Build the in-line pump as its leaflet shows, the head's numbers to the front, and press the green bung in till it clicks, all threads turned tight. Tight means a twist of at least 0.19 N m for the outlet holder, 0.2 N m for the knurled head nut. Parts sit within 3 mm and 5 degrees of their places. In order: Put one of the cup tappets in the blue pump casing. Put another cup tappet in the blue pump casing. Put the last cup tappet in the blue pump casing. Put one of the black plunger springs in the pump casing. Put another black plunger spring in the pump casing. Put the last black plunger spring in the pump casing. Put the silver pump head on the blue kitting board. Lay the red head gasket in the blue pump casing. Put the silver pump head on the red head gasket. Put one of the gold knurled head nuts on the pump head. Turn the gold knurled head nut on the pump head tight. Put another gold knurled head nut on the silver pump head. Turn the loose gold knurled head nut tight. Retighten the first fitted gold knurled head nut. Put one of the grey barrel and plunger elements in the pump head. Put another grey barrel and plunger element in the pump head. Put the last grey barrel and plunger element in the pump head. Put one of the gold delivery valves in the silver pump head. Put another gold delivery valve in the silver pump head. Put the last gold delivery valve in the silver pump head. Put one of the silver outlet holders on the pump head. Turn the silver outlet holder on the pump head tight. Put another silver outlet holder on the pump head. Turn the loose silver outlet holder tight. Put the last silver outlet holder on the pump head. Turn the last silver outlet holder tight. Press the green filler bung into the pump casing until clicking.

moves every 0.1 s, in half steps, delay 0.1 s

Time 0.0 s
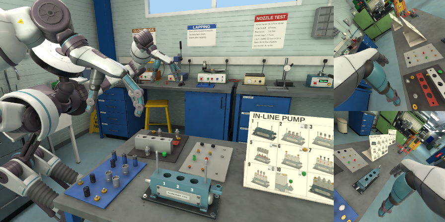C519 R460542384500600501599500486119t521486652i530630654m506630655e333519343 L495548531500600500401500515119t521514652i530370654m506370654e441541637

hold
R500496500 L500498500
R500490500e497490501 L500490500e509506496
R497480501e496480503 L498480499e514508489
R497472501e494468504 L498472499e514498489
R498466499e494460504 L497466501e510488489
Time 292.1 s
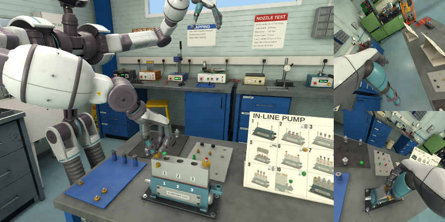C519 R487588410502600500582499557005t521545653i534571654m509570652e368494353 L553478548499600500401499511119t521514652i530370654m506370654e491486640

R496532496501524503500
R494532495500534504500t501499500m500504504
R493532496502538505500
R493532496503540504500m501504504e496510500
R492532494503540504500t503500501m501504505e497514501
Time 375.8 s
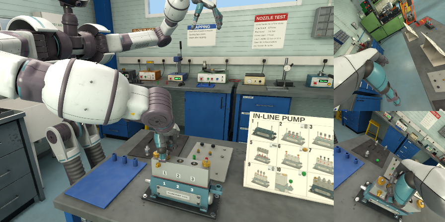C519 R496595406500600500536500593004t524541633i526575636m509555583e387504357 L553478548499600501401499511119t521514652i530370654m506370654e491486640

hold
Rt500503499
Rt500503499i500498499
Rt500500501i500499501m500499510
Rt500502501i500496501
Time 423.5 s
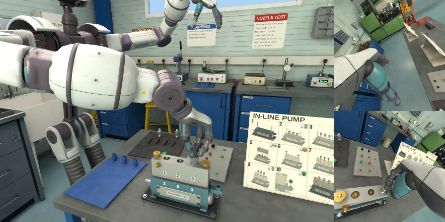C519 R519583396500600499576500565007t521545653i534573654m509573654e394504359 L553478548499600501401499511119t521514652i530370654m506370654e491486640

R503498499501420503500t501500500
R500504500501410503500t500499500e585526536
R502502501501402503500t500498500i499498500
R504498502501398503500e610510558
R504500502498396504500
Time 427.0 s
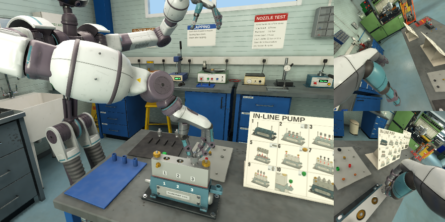C519 R519584397501600500600499495008t521543654i533572655m509570654e390496357 L553478548499600500401499511119t521514652i530370654m506370654e491486640

Rm500516507
Rm501517507
R504504497500500500500t502503499 L504502496
Rm501518507
Rm501513505
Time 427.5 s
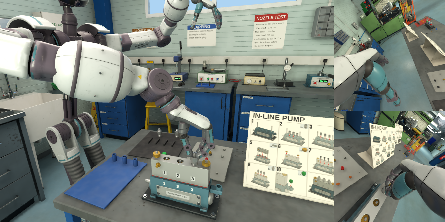C519 R519584397501600499599499488013t521543653i533572655m510581659e390496357 L553479548499600501401499511119t521514652i530370654m506370654e491487640

Rm500491496
Rt501505499m499486495
Rm499489495
R500506500500510500500t500506499
R500508500502522501500
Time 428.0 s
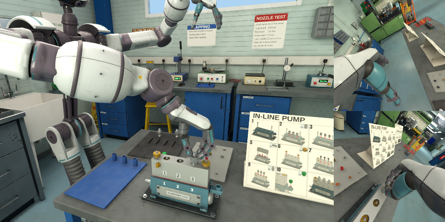C519 R519584397501600499599499487010t522542654i533572655m509573655e390496358 L553478548500600500401500511119t521514652i530370654m506370654e491486640

R499512502502530501500
R501514503500532500500
R500514504500550500500t502505499m500499500e531510509
R501514503502576501500m500498500e554510518
R501514503499594502500t503504499e573514528
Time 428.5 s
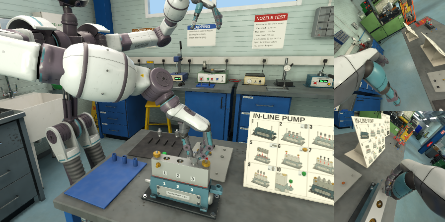C519 R519585397501600500591500459009t520545653i533572655m509574655e394498359 L553478548500600501401500511119t521514652i530370654m506370654e491486640

R503514504499602502500t503503499m500496499e588516538
R504512502499604502500e596520544
R504512502498604504500t503503499e598524549
R504512502498604504500m500496498e596528555
R504512502498604504500m500495498e587532557
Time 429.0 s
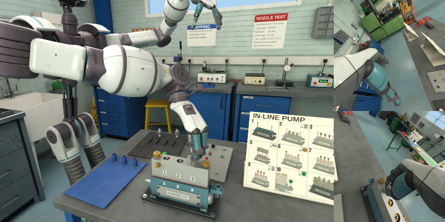C519 R519585397501600501513501401009t521544653i533572655m509574655e419503371 L553478548499600501401499511119t521514652i530370654m506370654e491486640

R504504502498582504500e565522544
R504494502498540504500t503503500e535498524
R502490501
R503488499498502499500m499494497
Rm499494497
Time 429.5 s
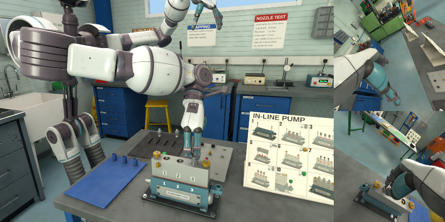C519 R519584397500600500467500406009t522544653i533572655m509574655e427504376 L554478548499600501401499511119t521514652i530370654m506370654e491486640

R497502501m500501500
Rm500503501
R501504498502476501500t499498500i500503500m500507502e486486488
R502504496502432501500t498493499i500507500m500509501
R499502497500400500500t498487500i500510500m500510501e426472451
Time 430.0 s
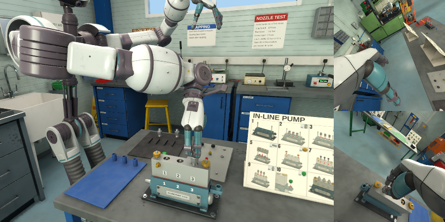C519 R520584398500600500473500404007t524545653i533573655m509572654e426503376 L554479548499600501401499511119t521514652i530370654m506370654e491486640

R496502498500390500500t499487500i500510500m500510500
R496500500501388498500t499492500e401480448
R497504501502388496500
R502502501502392496500t500499500e403488458
R500502500503398499500
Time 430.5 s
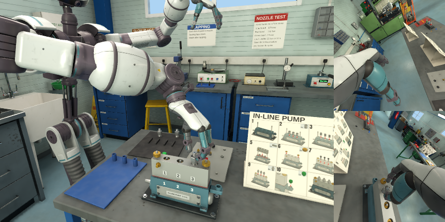C519 R519584397499600499565500424034t521531653i533585655m509585654e404497363 L553478548500600500401500511119t521514652i530370654m506370654e491486640

R500498500503408499500e439478478
R500498500504424497500
R500498500504438497500e477482493
R500502500504446500500
R503500499503446499500
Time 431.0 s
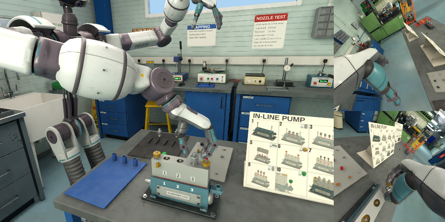C519 R519584397499600499600501492035t521530653i533585655m509586654e392493358 L553478548499600501401499511119t521514652i530370654m506370654e491486640

R503500499503448499500
R501500498503450499500
R500498500503450499500
R500500500502450501500e502556501
R500500500502444501500e507578504
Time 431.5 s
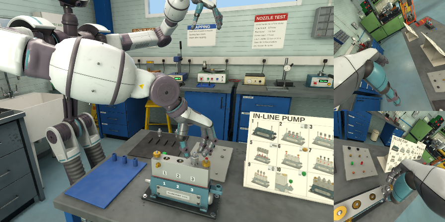C519 R519584397500600499592500539035t521530653i533585655m509586654e391495358 L553478548499600501401499511119t521514652i530370654m506370654e491486640

R500502500502434501500e520588510
R500502500502430501500e535586520
R503502499502422501500e554586531
R501500498501408503500
R499506502500396504500
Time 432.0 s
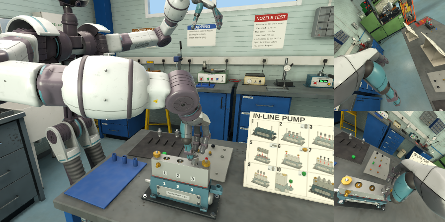C519 R520583397501600500553500585035t521530653i533585655m509586654e398516362 L553478548500600501401500511119t521514652i530370654m506370654e491486640

R503498504499392502500
R503500504499410502500
R501512503498452504500
R500520500
R496522498
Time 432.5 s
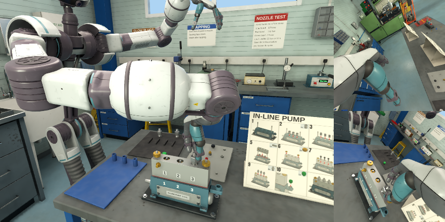C519 R520585397501600501476499597035t522530653i533585655m509586654e420521374 L554479548499600501401499511119t521514652i530370654m506370654e491486640

R498518499
hold
R502502501499500502500
hold
hold
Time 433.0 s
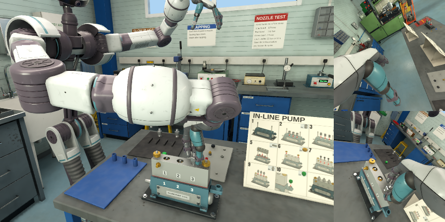C519 R519588397500600500476500597035t522530653i533585655m509586654e421522375 L553478548499600501401499511119t521514652i530370654m506370654e491486640

hold
hold
R498500499
R498500499
hold
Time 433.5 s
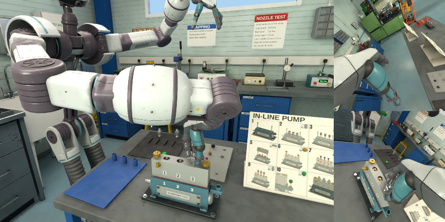C519 R519588397500600500476500597035t522530653i533585655m509586654e420522375 L553478548499600501401499511119t521514652i530370654m506370654e491486640

hold
R500498500t500503500i500497500m500497500
Rt500506500i500494500m500494500
Rt500509500i500491500m500491500
R502502501t500510500i500490500m500490500
Rt500502499i500498499m500499499
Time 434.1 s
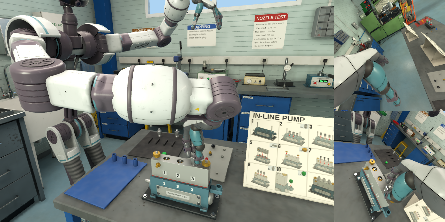C519 R519588397500600500476500597021t522537653i534578655m509578655e421522375 L553478548499600501401499511119t521514652i530370654m506370654e491486640

R500502500500502500500t501513496i499495498m500496497
R500502500500516500500t503525491i498489496m500491495e484496487
R500500500500530500500t504531488i498486495m499488494
R499500502500534500500t504532487i497485494m499488494
R499498502501536498500t504533487i497482494m499486495
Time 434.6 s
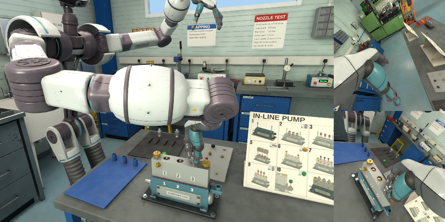C519 R519588397499600500491500600016t521540652i534577654m508575653e416522372 L554479548499600501401499511119t521514652i530370654m506370654e491486640

R499498502501536498500
R501498503501536498500
R501500503501536498500e461496480
R501500503501536498500
R500500500501536498500
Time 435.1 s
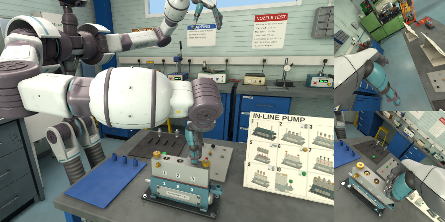C519 R519588397500600500524500597016t521539652i534576654m508574653e406522366 L553478548499600501401499511119t521514652i530370654m506370654e491486640

R502500501500536500500
R502500501500538500500
R502500501501536498500
R502500501499536497500e466488483
R502500501499536497500
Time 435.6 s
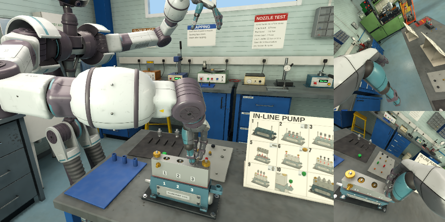C519 R519588397500600500555500584015t521539652i534576654m508574653e397521362 L553478548499600501401499511119t521514652i530370654m506370654e491486640

R502500501501536498500
R502500501500536500500
R502500501500536500500
R502500501501534498500
R502500501501522498500e487488494
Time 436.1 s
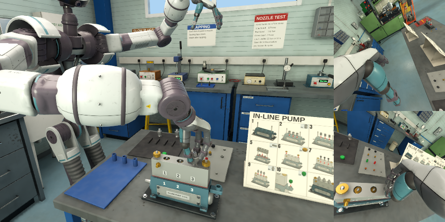C519 R519588397500600500580500561015t521539652i534576654m508574653e390518359 L553478548499600501401499511119t521514652i530370654m506370654e491486640

Rt506534486m500489494
hold
hold
Rt503518495i498491497m500494498
R503498499t499500500i500499500m500499500
Rt500499500i500501500m499500500
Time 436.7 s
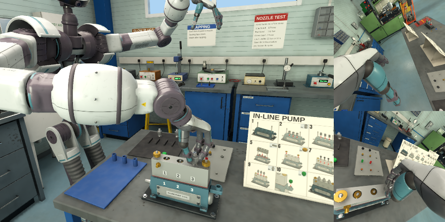C519 R519588397500600501583499555017t520538653i534576654m509575653e389517359 L553478548499600501401499511119t521514652i530370654m506370654e491486640

Rm500501500
Rt500501500i500501500m500501500
R500500500497494501500t500501499i500501500m500502500
R500500500497470501500t500497499i500505500m500505500e518520509
R500502500500446500500t501494500i500507500m500508501e532548521
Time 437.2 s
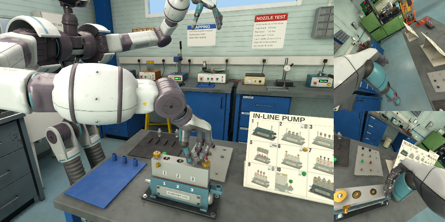C519 R519588397500600499581500559021t520536653i534578655m508577653e391519359 L553478548499600501401499511119t521514652i530370654m506370654e491486640

R500504500502432501500m500507501
R501504498501418503500t501497501
R502500501499406502500
R501500503499398502500m501501500
R501498503500396504500t500501500e614490558
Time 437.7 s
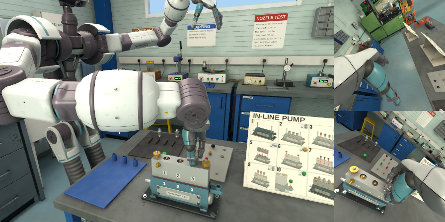C519 R519588397501600500530500596034t521530653i534585655m508584654e404526366 L553478548499600501401499511119t521514652i530370654m506370654e491486640

R502498501500424504500
R502498501498466504500
hold
hold
hold
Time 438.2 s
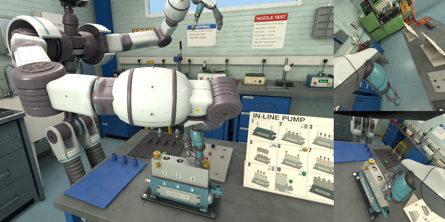C519 R520588397501600500477500597034t521531653i534585655m509585654e420525375 L554479548499600501401499511119t521514652i530370654m506370654e491486640

hold
hold
R504502502
hold
hold
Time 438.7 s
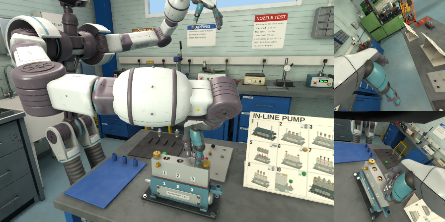C519 R520588397500600500477500597034t521531653i534585655m509585654e421525375 L554479548499600501401499511119t521514652i530370654m506370654e491486640

hold
hold
R500498500t500503500i499498500m500498500
Rt500506500i499494500m500494500
Rt500509500i500491500m500491500
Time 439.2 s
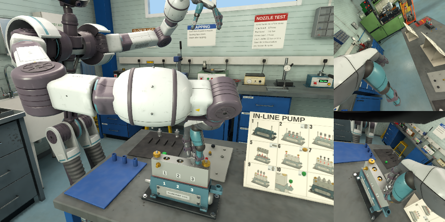C519 R520588397500600500477500597031t521532653i534583655m509584654e421525375 L553479548499600501401499511119t521514652i530370654m506370654e491486640

R499502502t500510500m500490500
Rt500501500i500498500m500495500
R500502500500502500500t501506498i499496499m499498499
R500502500500514500500t502521493i498490497m499493496
R500502500500528500500t504532488i498484494m499488493
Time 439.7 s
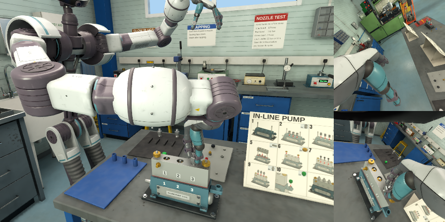C519 R520588397500600500479500598019t521537653i534577655m509575654e420525375 L553479548499600501401499511119t521514652i530370654m506370654e491486640

R500500500500534500500t505535486i497483493m499487493
R499500502501536498500t506535486i497482493m499487494
R499500502501538498500e460500478
R501500503501536498500t508534486i497483494
R501500503501536498500t510534486
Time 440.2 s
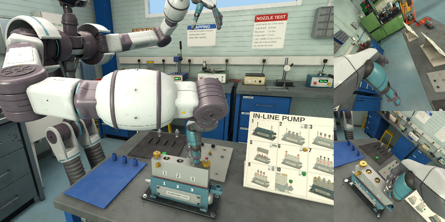C519 R519588397499600500514501599014t517540652i534575654m508574653e410525369 L553478548499600501401499511119t521514652i530370654m506370654e491486640

R501500503501538498500
R501500503501538498500
R501500503501536498500
R503500504501536498500e464492482
R503500504501538498500
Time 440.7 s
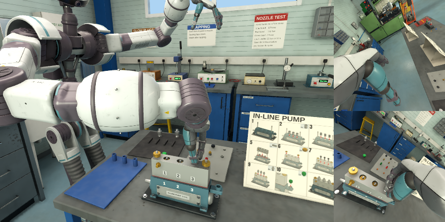C519 R519588397500600500543500590014t516540652i534575654m508574653e402526365 L553478548499600501401499511119t521514652i530370654m506370654e491486640

R504500502501538498500
R504500502500536500500t513534486
R504500502498538499500
R504500502499538497500t515533487
R504500502501538498500
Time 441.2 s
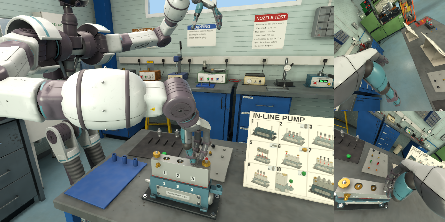C519 R519588397499600500570501571013t515540652i534574654m508574653e394524362 L553478548499600501401499511119t521514652i530370654m506370654e491486640

R504500502501536498500e478486491
R503500504501524498500t516532488i496486495m499487495
Rt518532488
R504500502t519531488i497487495
Rm500487494
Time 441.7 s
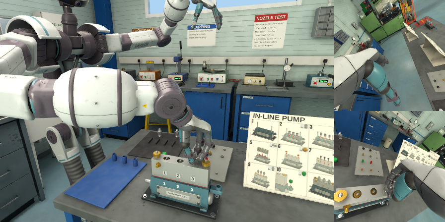C519 R519588397500600501583499556014t513540652i533574654m508575654e389522360 L553478548499600501401499511119t521514652i530370654m506370654e491486640

Rt516523493i498490497m500491496
R504498502t505508499i499497499m500497499
Rt499500500i499500500m499500500
R504498502497502501500t500500499i499501500m499501500
Rt501500499
Ri500501499m500502500
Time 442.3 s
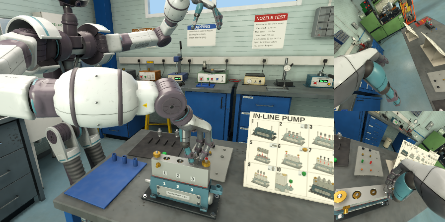C519 R520588398500600500583500556018t511537652i533575654m508575653e389522360 L553478548499600501401499511119t521514652i530370654m506370654e491486640

R501500498500496500500t502499500i500503500m500504501
R501500498500470500500t505495501i500508500m500509501
R500502500500444500500t508492501i500510501m501513501
R500504500502428501500t507495501i500506500m501508500
R500504500501416503500m501502500
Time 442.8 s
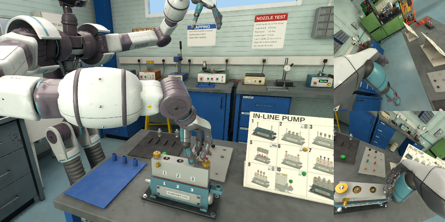C519 R519588397501600500565500576034t518530653i533584654m509586654e396525363 L553478548500600501401499511119t521514652i530370654m506370654e491486640

R500500500499406502500t502501500m500498500
R502498501499398502500t501501500
R501500503501396503500
R501498503500426504500e583488544
R502498501498468504500
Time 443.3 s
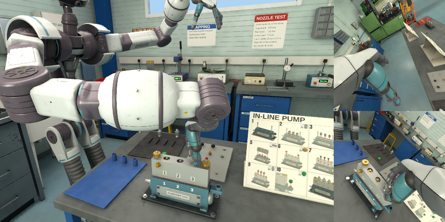C519 R520588397502600501490499599034t521530653i533585654m509585654e416527373 L553478548499600501401499511119t521514652i530370654m506370654e491486640

hold
hold
hold
hold
Rt500502500i500499500m500498500
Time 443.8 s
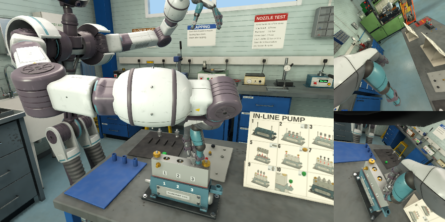C519 R519588397501600500476500597034t521530653i533585654m509585654e421525375 L553478548500600501401499511119t521514652i530370654m506370654e491486640

R502498501t500506500i500496500m500494500
R500498500t500509500i500492500m500491500
R498500499t500510500i500490500m500490500
Rt500498500i500492500m500495500
R499502502500502500500t501501499i500501500m500500499
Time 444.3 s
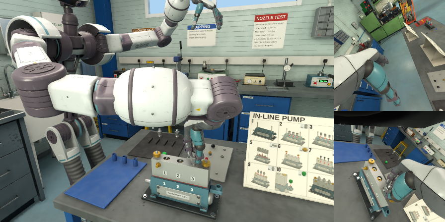C519 R520588397500600500476500597020t521536654i533578654m509576654e421525375 L554478548499600501401499511119t521514652i530370654m506370654e491486640

R500502500500516500500t503515496i499497498m500495497
R501502498500530500500t504530490i498491496m499490495
R500500500500536500500t505535487i498486495m499486494
R499500502501536498500t506536486i498485495m499484493
R499500502501536498500e461500480
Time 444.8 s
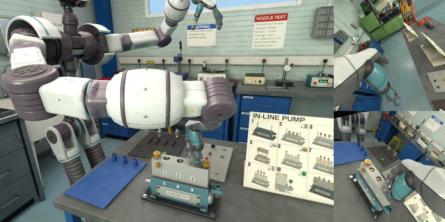C519 R520588397500600499497501600017t518538652i534576654m509576654e414527372 L553479548499600501401499511119t521514652i530370654m506370654e491487640

R502500501500536500500t509535486
R502500501500536500500t511535486m498482492
R502500501501538498500
R502500501501538498500
R504498502501538498500t514534487e461496480
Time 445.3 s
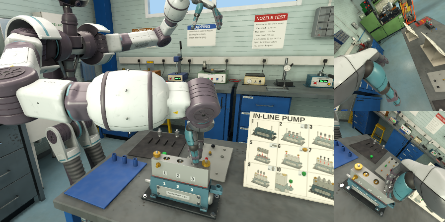C519 R519588397499600500527501596014t515540652i535574653m507575654e406527368 L553479548499600501401499511119t521514652i530370654m506370654e491486640

R505498503501538498500
R506498501499538497500
R506498501499538497500
R506498501501538498500t517532487i496488495
R507498499501540498500
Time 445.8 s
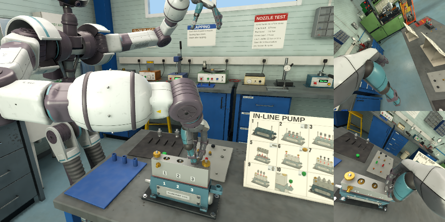C519 R519588397499600500557500582012t513541651i535572653m507575654e396526363 L553478548500600501401499511119t521514652i530370654m506370654e491486640

R509498500499538497500t520532487e475484487
R509498500499524497500
hold
Rt522532487
hold
